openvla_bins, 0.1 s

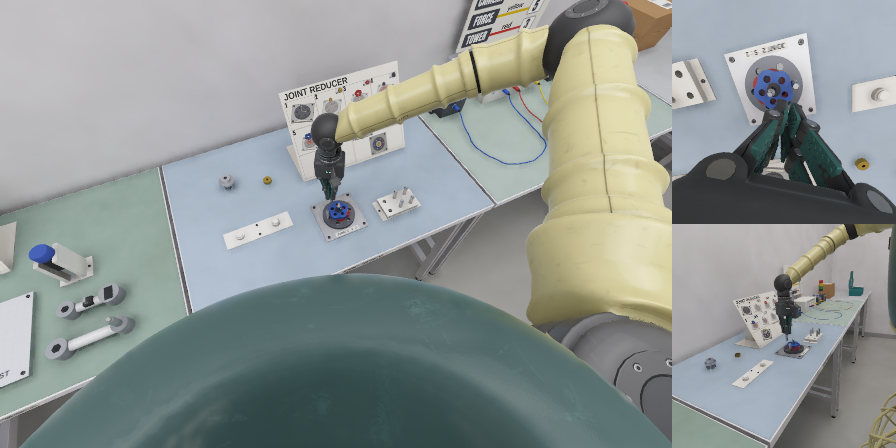R -16 -103 916, 1 51 86, -100 -7 5, 4. Base. Head -12 60. Camera 852, 0 -51 -86

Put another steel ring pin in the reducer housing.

126 131 134 128 128 128 0 128 128 128 128 128
